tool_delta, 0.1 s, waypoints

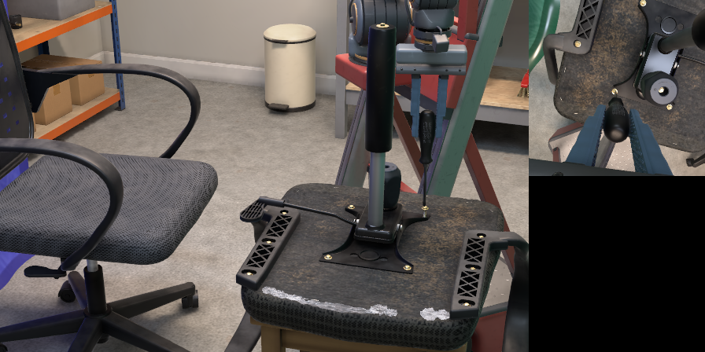R 305 623 1600, 0 100 -2, -99 0 14, 33. Camera 1443, -1 41 91, 100 2 0

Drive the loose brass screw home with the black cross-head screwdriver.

R500498497500500499490
